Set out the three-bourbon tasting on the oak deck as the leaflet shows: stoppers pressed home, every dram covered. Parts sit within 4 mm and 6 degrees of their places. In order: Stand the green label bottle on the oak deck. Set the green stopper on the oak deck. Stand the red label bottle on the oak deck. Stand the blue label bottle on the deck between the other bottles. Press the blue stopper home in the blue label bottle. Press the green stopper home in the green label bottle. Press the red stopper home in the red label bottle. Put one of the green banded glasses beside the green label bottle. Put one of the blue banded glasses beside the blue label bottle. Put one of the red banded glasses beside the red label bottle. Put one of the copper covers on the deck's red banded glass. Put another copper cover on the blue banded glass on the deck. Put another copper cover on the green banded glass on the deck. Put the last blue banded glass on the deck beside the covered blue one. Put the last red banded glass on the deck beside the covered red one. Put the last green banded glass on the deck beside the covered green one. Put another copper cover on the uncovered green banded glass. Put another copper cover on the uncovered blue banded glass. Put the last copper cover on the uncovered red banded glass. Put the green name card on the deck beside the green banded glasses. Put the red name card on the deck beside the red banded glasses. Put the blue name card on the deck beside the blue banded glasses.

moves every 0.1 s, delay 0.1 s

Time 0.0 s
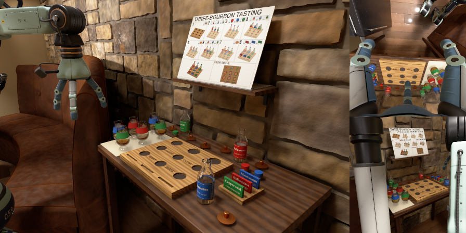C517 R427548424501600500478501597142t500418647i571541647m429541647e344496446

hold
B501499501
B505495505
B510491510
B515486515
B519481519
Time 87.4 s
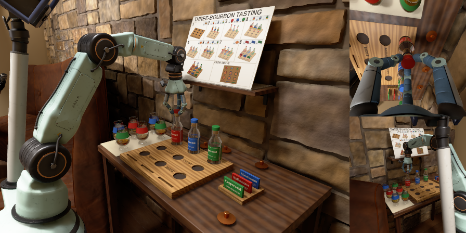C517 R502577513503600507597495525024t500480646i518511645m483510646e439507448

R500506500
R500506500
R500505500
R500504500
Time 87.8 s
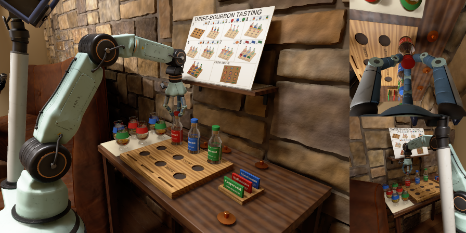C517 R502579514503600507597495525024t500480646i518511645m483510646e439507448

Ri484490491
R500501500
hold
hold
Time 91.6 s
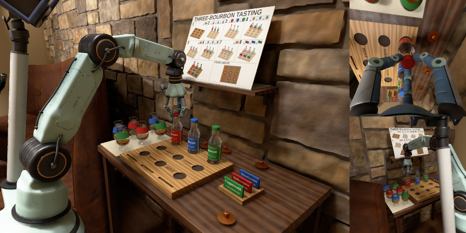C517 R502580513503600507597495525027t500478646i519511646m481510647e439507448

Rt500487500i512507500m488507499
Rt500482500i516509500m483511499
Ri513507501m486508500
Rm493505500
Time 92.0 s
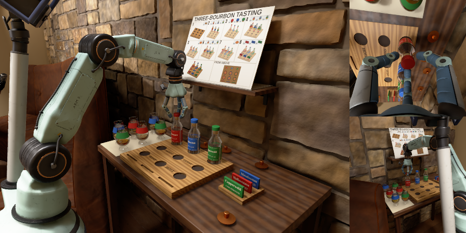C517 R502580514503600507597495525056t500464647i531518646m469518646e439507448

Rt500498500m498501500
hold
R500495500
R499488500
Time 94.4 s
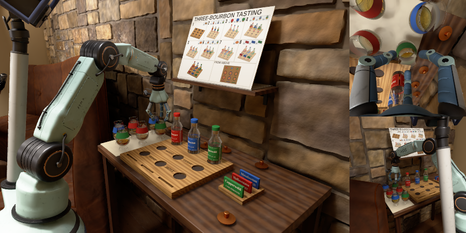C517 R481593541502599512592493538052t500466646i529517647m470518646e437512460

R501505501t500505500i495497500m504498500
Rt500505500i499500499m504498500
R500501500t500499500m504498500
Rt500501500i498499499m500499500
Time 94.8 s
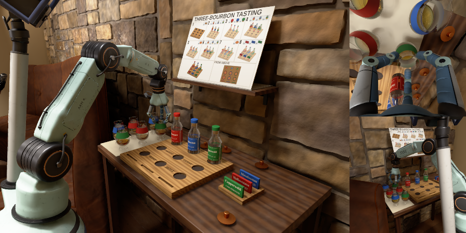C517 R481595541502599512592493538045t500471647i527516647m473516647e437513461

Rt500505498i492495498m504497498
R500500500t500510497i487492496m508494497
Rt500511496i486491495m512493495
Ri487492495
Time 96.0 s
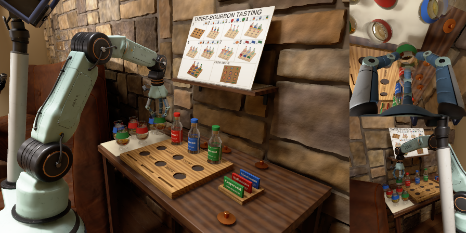C517 R481581525503599513592493538042t500471646i525514646m474515646e431502445

R509479451
R513482449
R516486450498500501500
R519491451
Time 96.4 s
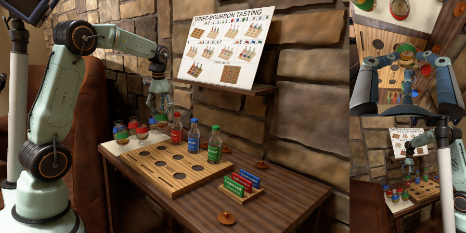C517 R486573503502599513592493538042t500471646i525514646m474515646e425497433

R522495452
R525499451
R527503454
R530507455
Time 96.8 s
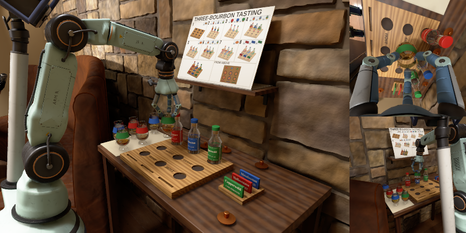C517 R496571482502599512592494538042t500471646i525514646m474515646e423495429

R532512457498500500500
R534517460
R535521463
R533523469i489492496m512494496
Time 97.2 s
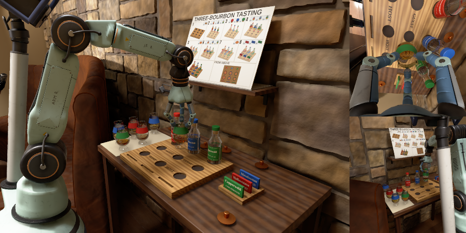C517 R510577464501599511592495538042t500471646i525514646m474515646e431497429

R531525473
R522521482
R513515490
R506507496
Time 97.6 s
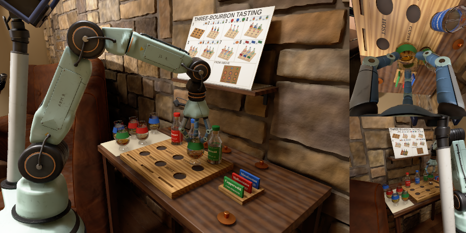C517 R521587454501599510592495538042t500471646i525514647m475515646e440501429

hold
hold
hold
hold
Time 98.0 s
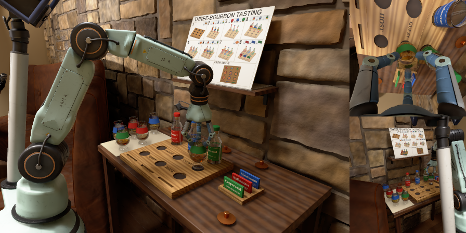C517 R522588453501599510592495538042t500471646i525514647m475515646e440501429

R499501500501500499500
R499503500
R500504500
R500505500
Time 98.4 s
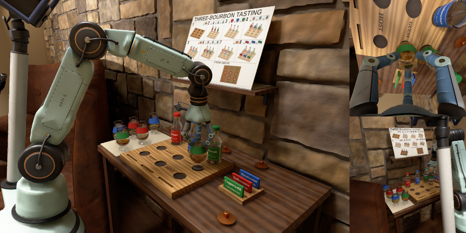C517 R522589453502599511592494538042t500471646i525514647m475515646e440501429

R500505500i487493495m511493496
R500505500
R500505500
R500504500
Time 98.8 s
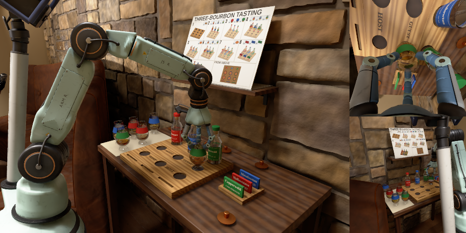C517 R522591453502599511592494538042t500471646i525514647m475515646e440501429

hold
R500499500
hold
hold
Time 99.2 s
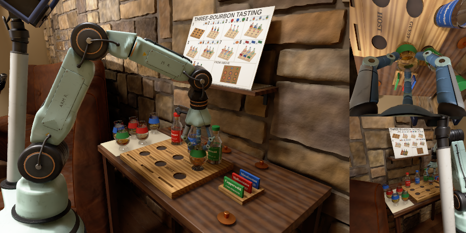C517 R522592453502599511592494538042t500471646i525514646m474515646e440501429

hold
R500500500
hold
Rt500506498i493495498m507496498
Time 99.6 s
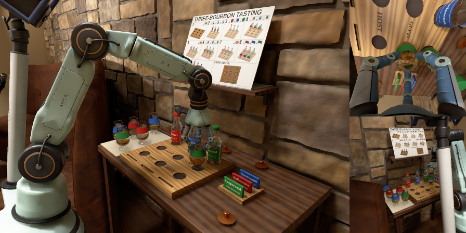C517 R522592453502599511592494538042t500471646i525514646m474515646e440501429

Rt500501500i499499500m501499500
Rt500498500i501501500m499501500
Rt500496500i503502500m497502500
Rt500492500i507505500m493504500
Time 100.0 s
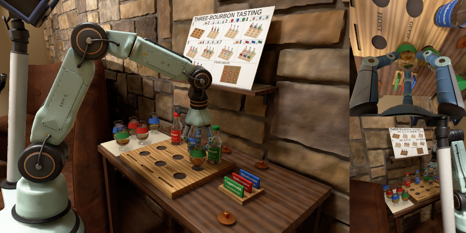C517 R522592453502599511592494538045t500469647i526515647m473516646e440501429

Rt500490500i510506500m491506500
Ri507504500m494504500
Rt500496500m497502500
Rt500499500
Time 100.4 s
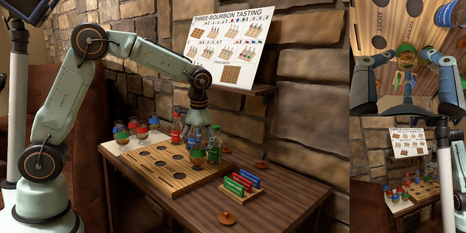C517 R522592453502599511592494538064t500460647i535520647m465520646e440501429

hold
R500498500
R500490500
R499480500500498499500
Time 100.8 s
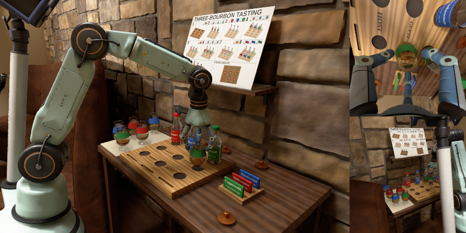C517 R522591453502599511592494538065t500459647i535520647m465521646e440501429

R496469503500492499500
R490464508499486499500
R481470517498483498500
R474480523498482498500
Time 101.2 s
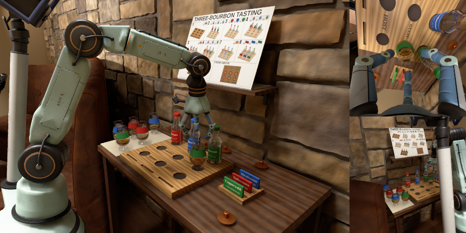C517 R519577455503599510585492551065t500459647i535520647m465521646e433498429

R471488524499481498500
R471493523499481499500
R472496522499482499500
R474498522499482499500
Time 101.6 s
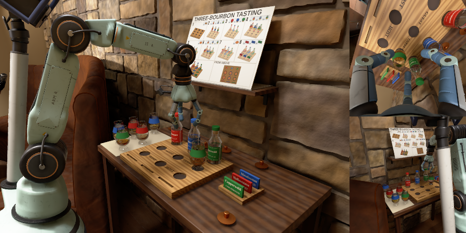C517 R506572466503600509567491574065t500459647i535520647m465521646e424495428

R474499522499482499500
R474500520499482499500
R474500520499481499500
R476500519499482500500
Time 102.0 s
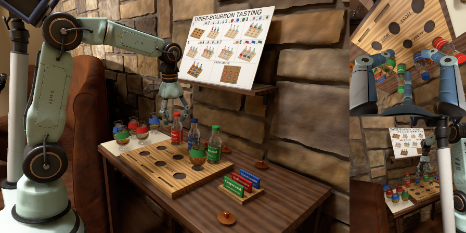C517 R495572475504600507544492590065t500459647i535520647m465521646e419494426

R476501519499482500500
R476502519499482500500
R476502520499481500500
R476503519499481500500
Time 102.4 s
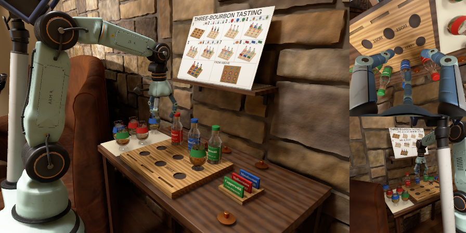C517 R484573484503600506516494598065t500459647i535520647m465521646e417494426

R477503518500482500500
R476503519500482500500
R476503520500481500500
R476504519499481500500
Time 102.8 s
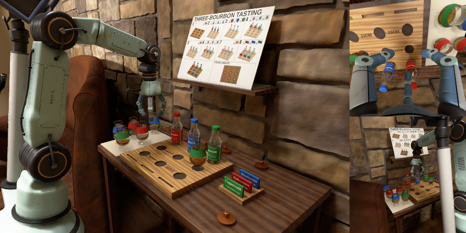C517 R473574492502600505488495599065t500459647i535520647m465521646e417493425

R476504519499482500500
R476504519500482500500
R476505520500481500500
R475505520499481500500
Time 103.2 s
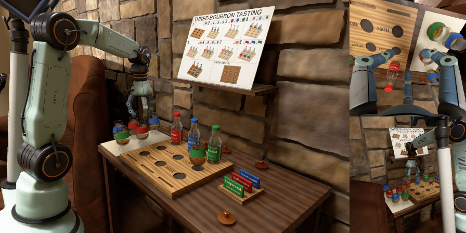C517 R463576501501600504461497592065t500459647i535520647m465521646e417494427

R475505520499481500500
R474506521500482501500
R473507522500482501500
R473507522500481500500
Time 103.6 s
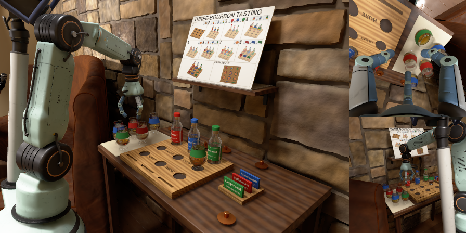C517 R451578510500600503437498577065t500459647i535520647m465521646e419495432

R471508524499481500500
R470509525499482500500
R468512526500482500500
R471512524500485501500
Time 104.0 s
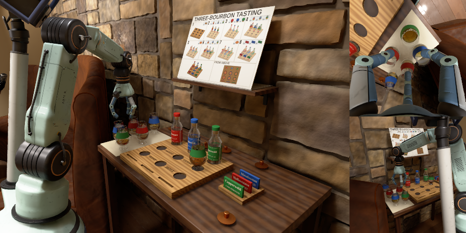C517 R438582521501600501417500556065t500459647i535520647m465521646e419497440

R480511517500490501500
R488509510500494501500
R495504504
hold
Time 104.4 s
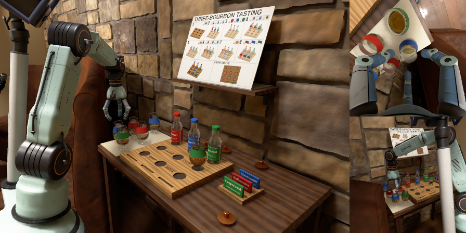C517 R430587528500600500410500544065t500459647i535520647m465521646e419499445

hold
R500506499500500499500t500503500i497498500m503498500
R501513499500499499500t500505500i495497500m504497500
R501517499t500505500
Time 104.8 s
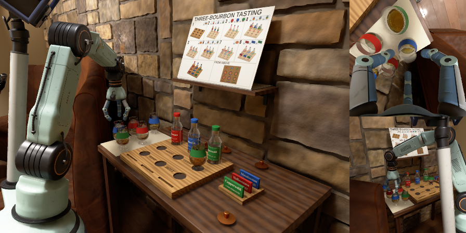C517 R430588527500600501410500544062t500461647i534520647m466520646e419499446

R500518499t500505500i495497500m504497500
R500514499t500505500i495497500m504498500
R500509500t500505500i495497500m504498500
R500505500t500505500i495497500m504498500
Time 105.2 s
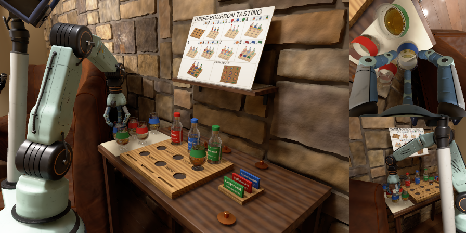C517 R431595527500600501410500543050t500467647i528516647m471517646e419500447

Rt500505500i495497500m504498500
Rt500501500i499500500m504498500
Rt500503499i496498498m503498499
Rt500506498i491495496m508495497
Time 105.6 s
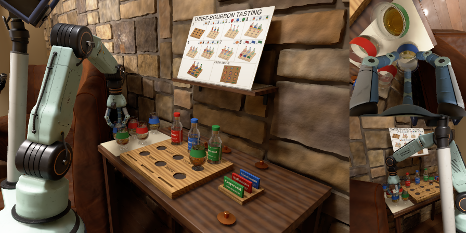C517 R431596527500600501410500543044t500470647i526515647m473516647e419500448

Rt500510496i486492494m512493495
Rm512493495
hold
R500498500
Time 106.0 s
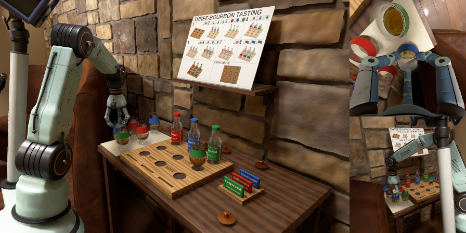C517 R431596527500600501410500543042t500471646i524514646m474515646e419500448

R501492500
R501484501
R504471501
R508458501500501500500
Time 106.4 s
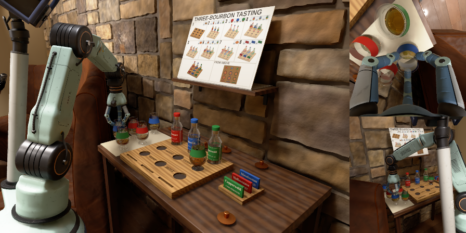C517 R431591527500600501410500543042t500471646i524514646m474515646e419499445

R514452500
R520452499
R527458494
R533464488
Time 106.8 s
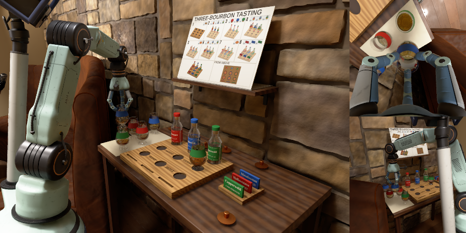C517 R438570527500600501410500544042t500471646i524514646m474515646e420498442

R538472481
R542481476
R542492473
R541499470
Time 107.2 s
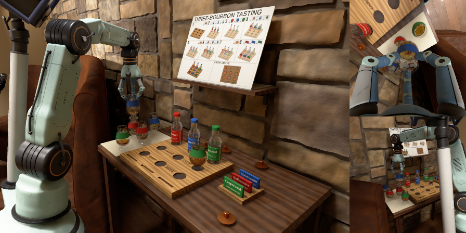C517 R455560518500600501410499544042t500471646i524514646m474515646e421497437

R541506468
R540511467i488492495
R538515468
R537519467
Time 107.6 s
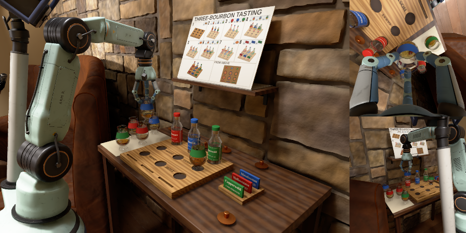C517 R473563504500600501410499544042t500471646i525514646m474515646e422496433

R537521467
R536523468
R533525470
R532527470
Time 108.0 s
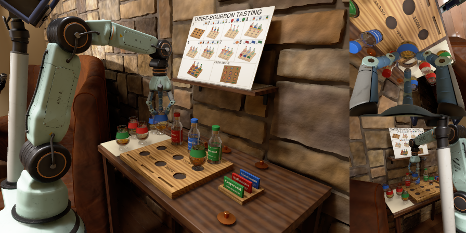C517 R489573489500600501410500544042t500471646i525514646m474515646e425497432

R531528472
R527528475
R519523483500499499500
R510515491
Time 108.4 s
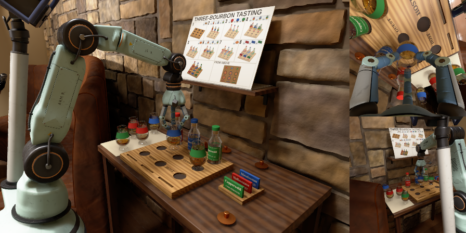C517 R502585478500600501410500544042t500471646i525514646m474515646e431499434

R504507497m512495495
R501502499
hold
hold
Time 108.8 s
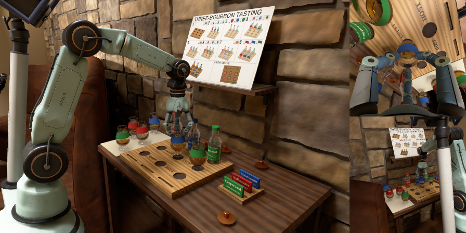C517 R503588476501600501410500543042t500471646i525514646m475515646e432499434

hold
hold
hold
Rm511494496
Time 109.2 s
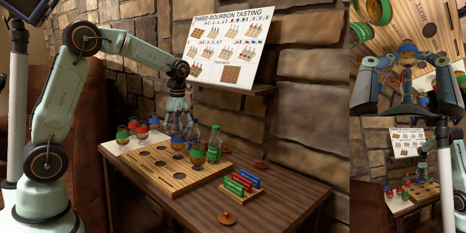C517 R503588476501600501410500543042t500471646i525514646m475515646e432499434

R500501501499500500500
R500504501
R500505501499500500500
R500505501
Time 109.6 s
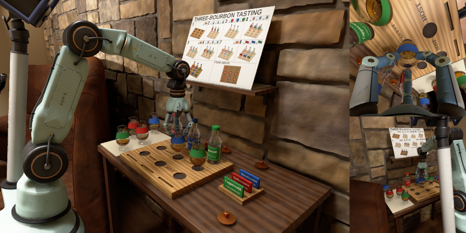C517 R503589477501600500410501543042t500471646i525514646m475515646e433499434

R500505500
R500505500
R500505500
R500504500
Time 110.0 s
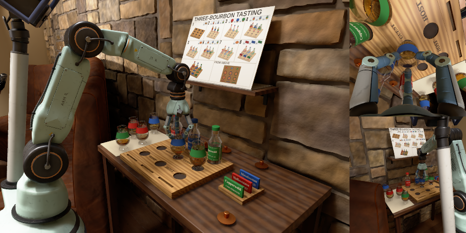C517 R503591477501600499410501543042t500471646i525514646m475515646e433500435

R500502500
hold
hold
R500500500
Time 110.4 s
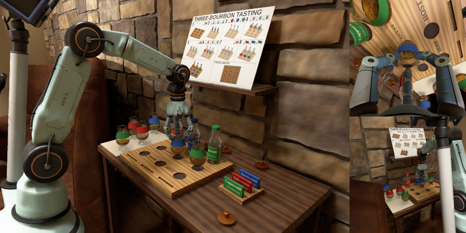C517 R503592477501600499410501543042t500471646i525514646m475515646e433500435

hold
R500500500i487493495m510493496
hold
hold
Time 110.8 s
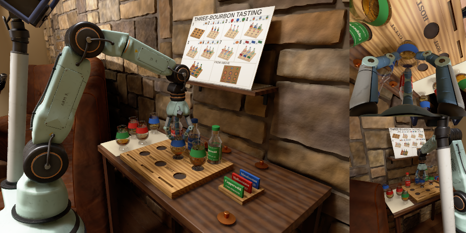C517 R503592477501600499410501543042t500471646i525514646m475515646e433500435

hold
Rt500506498i492496497m507496498
Rt500501500i499499500m501499500
Rt500498500i502501500m499501500
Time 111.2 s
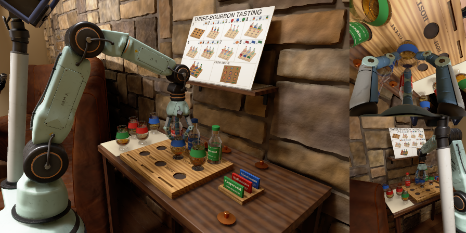C517 R503592477501600499410501543042t500471646i525514646m474515646e433500435

Rt500496500i503502500m497502500
Rt500492500i508505500m493504500
Rt500490500i510506500m491506500
Rt500493500i507504500m494504500
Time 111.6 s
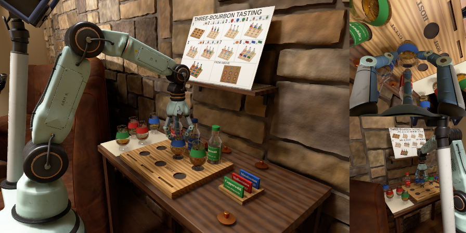C517 R503592477501600499410501543054t500464646i530517647m470517646e433500435

hold
R500498500
R500492500
R499484501
